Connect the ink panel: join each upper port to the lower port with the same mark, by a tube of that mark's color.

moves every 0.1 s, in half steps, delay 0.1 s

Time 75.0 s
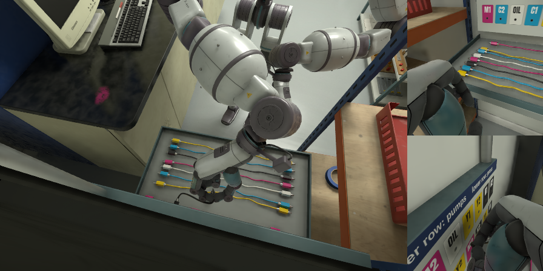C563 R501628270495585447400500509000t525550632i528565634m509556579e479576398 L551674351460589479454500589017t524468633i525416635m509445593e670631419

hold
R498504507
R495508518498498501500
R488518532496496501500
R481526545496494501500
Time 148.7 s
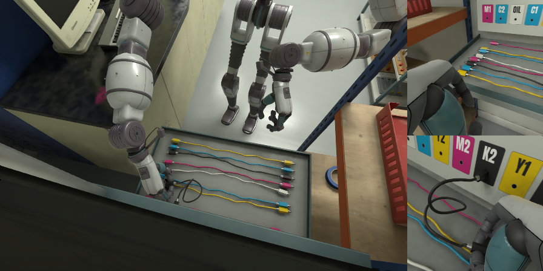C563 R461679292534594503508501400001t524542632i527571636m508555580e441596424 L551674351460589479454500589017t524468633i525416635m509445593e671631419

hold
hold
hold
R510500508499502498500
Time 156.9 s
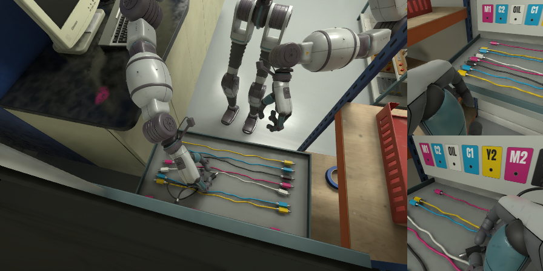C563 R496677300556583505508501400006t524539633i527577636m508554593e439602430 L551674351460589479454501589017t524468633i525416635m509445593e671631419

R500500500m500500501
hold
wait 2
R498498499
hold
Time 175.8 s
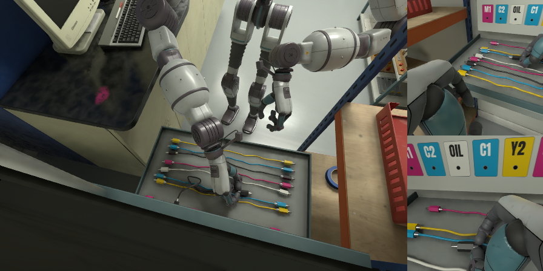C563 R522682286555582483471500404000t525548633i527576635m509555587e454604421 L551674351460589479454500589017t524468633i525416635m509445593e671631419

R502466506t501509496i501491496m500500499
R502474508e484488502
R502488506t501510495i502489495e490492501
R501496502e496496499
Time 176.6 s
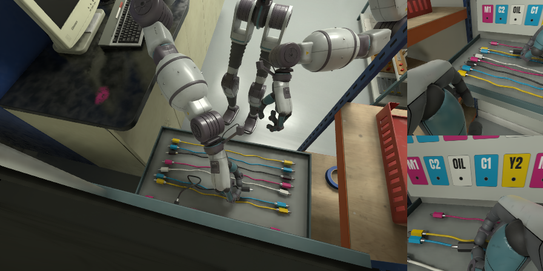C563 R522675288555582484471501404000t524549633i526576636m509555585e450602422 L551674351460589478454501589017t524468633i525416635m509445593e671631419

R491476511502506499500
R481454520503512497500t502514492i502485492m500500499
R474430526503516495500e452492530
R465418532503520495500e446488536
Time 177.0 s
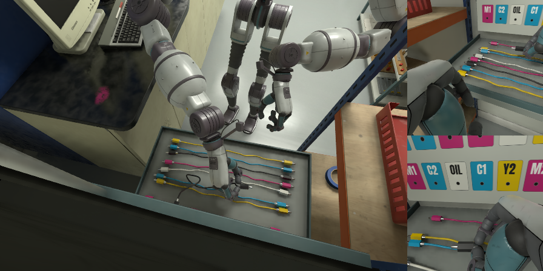C563 R520670290555582482466502406000t524549633i527576636m509555585e446602424 L551674351460589479454500589017t524468633i525416635m509445593e671631419

R462414533503524495500t502515491i503484491m500500499e447484533
R457426531505528495500
R453440525507530494500t503517491i504483491m500500499
R450454522506532492500
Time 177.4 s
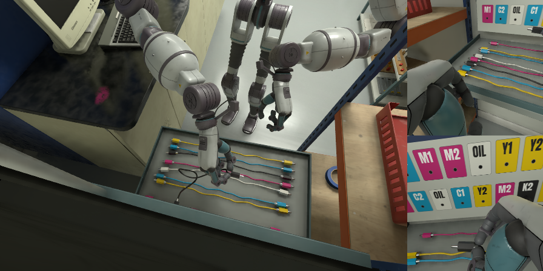C563 R512653296554580474451505413000t524549633i526576636m509555583e435600432 L551674351460589479454500589017t524468633i525416635m509445593e671631419

R445464519506534492500t503517490i503481490m500500499
R443470520508536492500t502513493i501487493e481500520
R445468517508538492500i502486493e483496515
R452474515507532494500t500496503i499501503m500500511e489496511
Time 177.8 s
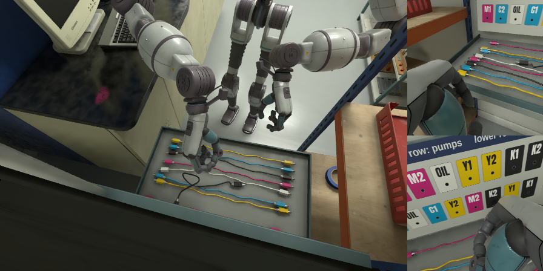C563 R501644300551578465432512428000t524555630i529569632m509555582e430601438 L551674351460589479454500589017t524468633i525416635m509445593e671631419

R473490507503518497500i496499503e495500505
Ri499497502m500500508
Ri500495500
R502500499t501503499i501497498m500499496
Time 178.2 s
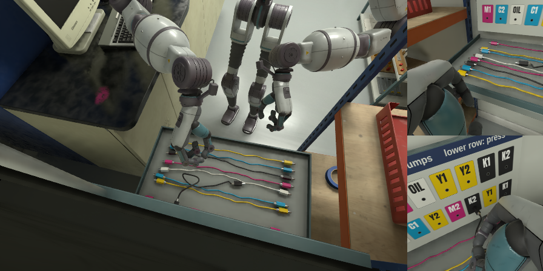C563 R494641302548578459422516439000t524551633i527569636m509554593e428600439 L551674351460589479454500589017t524468633i525416635m509445593e671631419

hold
R500500500
R502502499500498500500t500501500i500500499
R508508500498492501500t500495500i499503499m500501501 L500500500
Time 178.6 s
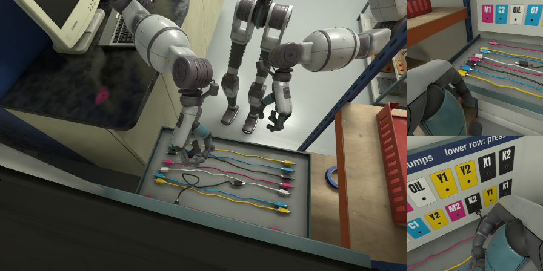C563 R494640302548578459422516439000t524552633i528568636m509553589e428600439 L551674351460589478454501589017t524468633i525416635m509445593e671631419

R517518502499484502500t500489501i499507500m500501503
R525526501497478505500t500489501i499508500
R533530499497470505500t500493500m500500503
R539536500495466505500
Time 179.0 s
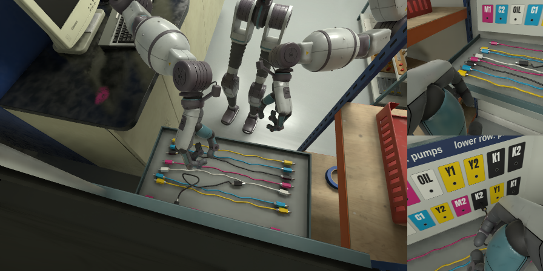C563 R498643302550578463428514431001t524543634i527575635m509554591e428601439 L551674351460589479454501589017t524468633i525416635m509445593e670631419

R540538501495464505500e500494494
R542538501495464505500e501488489
R541536499495462505500
R541536499496462507500
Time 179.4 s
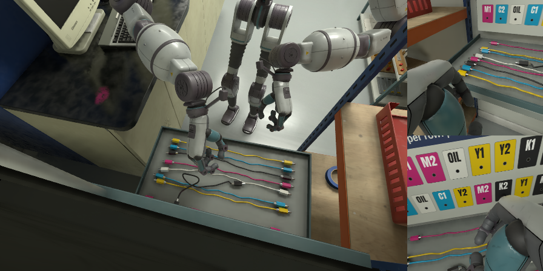C563 R506651303555580474447508415005t524540633i526577635m509554593e429600438 L551674351460589479453501589017t524468633i525416635m509445593e670631419

R539538500496464507500
R539538500497466505500
R532540495497468503500
R520544488497472503500
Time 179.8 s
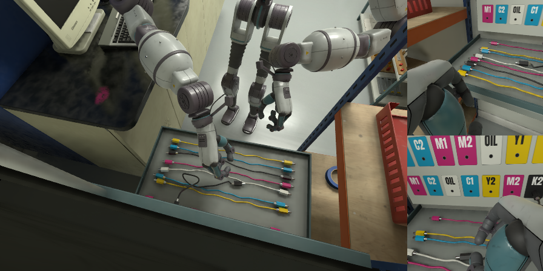C563 R515659303556582486471504404005t524540633i526577635m509554593e432597433 L551674351460589478453501589017t524468633i525416635m509445593e670631419

R509548479497478503500
R498550471499484502500e532490464
R494550471499488502500e535494468
R493548473499490502500
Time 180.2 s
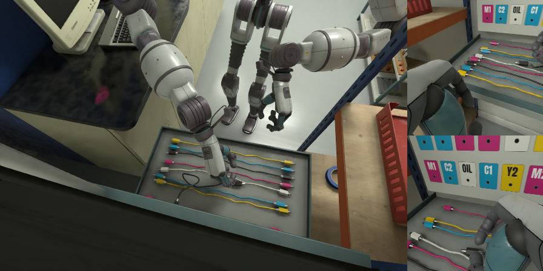C563 R518669299556583494487501401005t524540633i526577635m509554593e437594426 L551674351460589478453501589017t524468633i525416635m509445593e670631419

R496536476499492502500
R496528485499494502500
R498514492
hold
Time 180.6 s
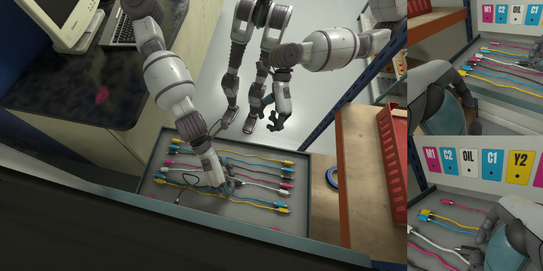C563 R517677294555584497494500400005t524540633i526577635m509554593e444596422 L551674351460589479453501589017t524468633i525416635m509445593e670631419

R499500498500500500500
hold
hold
R500502500
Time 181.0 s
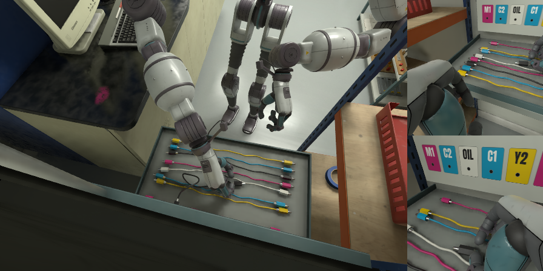C563 R516678294555584497494500400005t524540633i526577635m509554593e445597422 L551674351460589478454501589017t524468633i525416635m509445593e670631419

R501506496
R500512492499500498500
R499518490
R500524492499500498500
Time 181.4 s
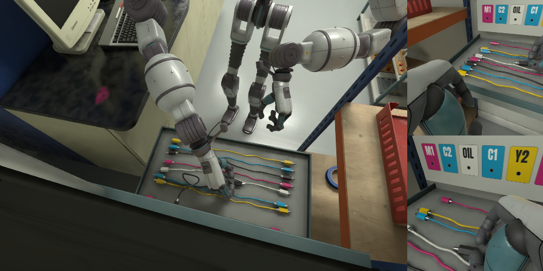C563 R517679293555583497494500400005t524540633i526577635m509554593e447598422 L551674351460589479453501589017t524468633i525416635m509445593e670631419

R500522494
R501516498
R499506498500500500500
hold
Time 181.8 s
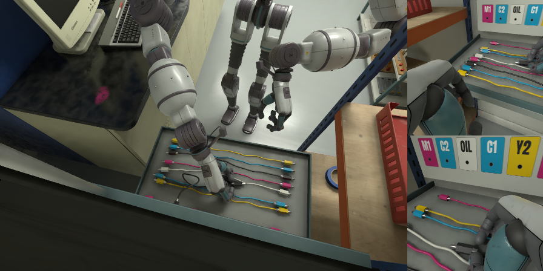C563 R516682292556583497494500400005t525540633i526577635m509554593e450601421 L551674351460589478454501589017t524468633i525416635m509445593e670631419

hold
hold
Rt499502500i500498500
R498506499t499506500i500495500
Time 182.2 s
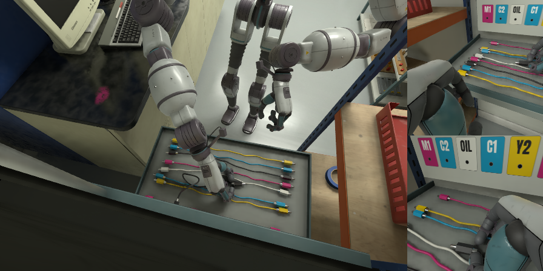C563 R516682292556583497494500400005t525540633i526577635m509554593e451601421 L551674351460589479454501589017t524468633i525416635m509445593e671631419

hold
Ri500495500
Ri501495500
Rt499500500i500498499m500500499
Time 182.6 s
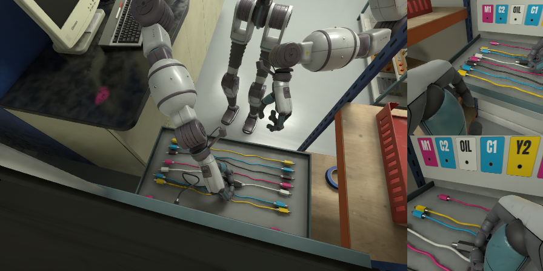C563 R516682292556583497494500400000t525544633i527572636m509554593e451601421 L551674351460589479454501589017t524468633i525416635m509445593e671631419

Rt500506497i502493496m500500497
Rt500511495i502488494m500499496
Rt500512495i502488494m500500496
Rm500500496
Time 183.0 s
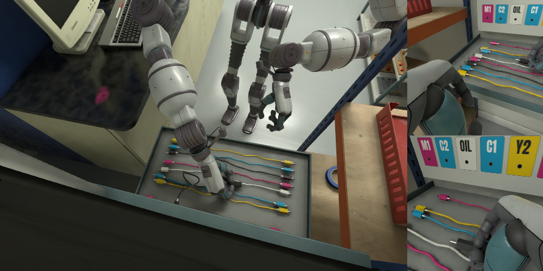C563 R516683292556583497494500400000t525545633i527569634m509553590e451601421 L551674351460589479454501589017t524468633i525416635m509445593e670631419

Rt501512494i502490495m500500496
Rm500500496
Rm500500496
hold
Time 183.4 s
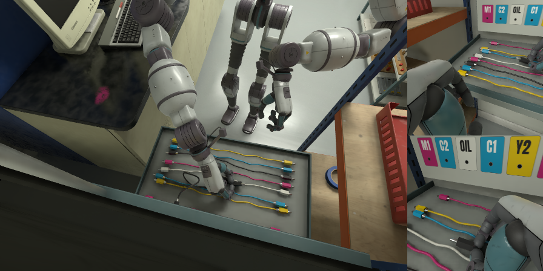C563 R516683292556583497494500400000t525545633i528568634m509554585e451601421 L551674351460589478454501589017t524468633i525416635m509445593e670631419

Rm500500496
hold
hold
R498496501m500502498
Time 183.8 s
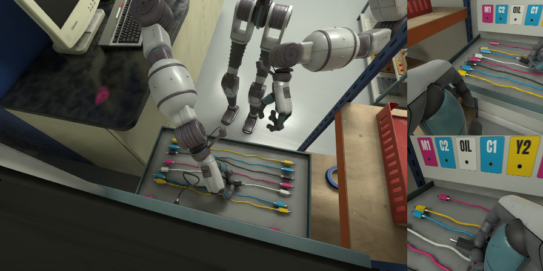C563 R516683292556583497494500400000t525545633i528568634m509554580e451601421 L551674351460589478454501589017t524468633i525416635m509445593e670631419

R498486501
R498476501e483480498
R498472501e483478498
R498480501e489486499
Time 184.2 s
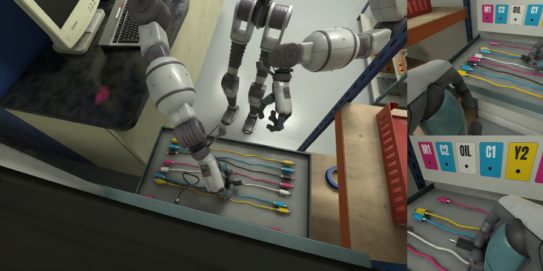C563 R516679292556583497494500400000t525545633i528568634m509556579e449599421 L551674351460589478454501589017t524468633i525416635m509445593e671631419

hold
hold
hold
hold
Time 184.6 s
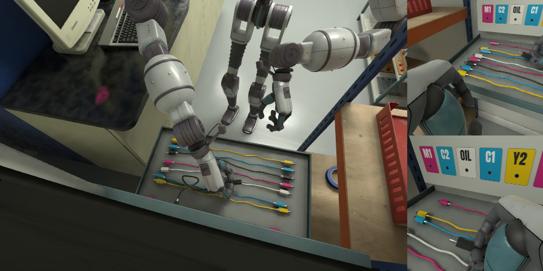C563 R516678292556583497494500400000t525545633i528568634m509556579e447598421 L551674351460589478454501589017t524468633i525416635m509445593e671631419

hold
hold
R501490502500502500500
R499474504502506499500
R494452508502510501500
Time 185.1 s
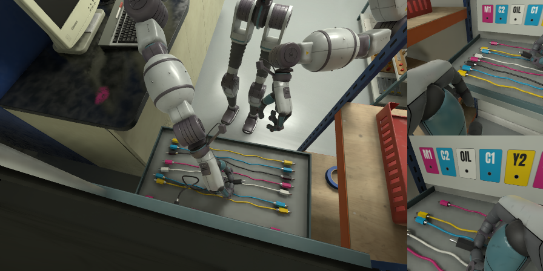C563 R516676292556583496493500400000t525545633i528568634m509556579e447597421 L551674351460589479454500589017t524468633i525416635m509445593e671631419

R493436512502514501500
R494422514502518501500e451448509
R492418517504520501500e456456512
R486420516506520500500e461466517
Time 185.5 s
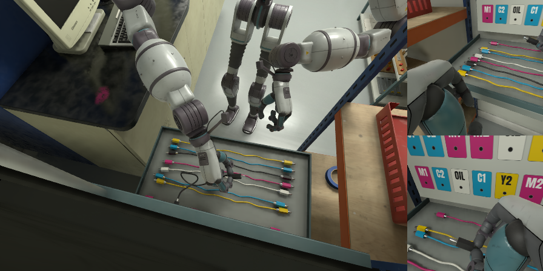C563 R514662294554584492482502402000t525545633i528568634m509556579e438588422 L551674351460589479454500589017t524468633i525416635m509445593e671631419

R479430514506522500500e466476518
R467444515507528502500e468482519
R457456518507532502500e470488521
R450460516507536502500e474488520
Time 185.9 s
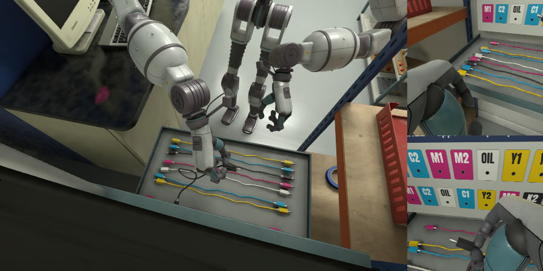C563 R509649298551585486464506407000t525545633i528568634m509556579e430583426 L551674351460589479454500589017t524468633i525416635m509445593e671631419

R447466517509536504500
R448470516509536504500
R447468517509538504500
R447470517509538504500
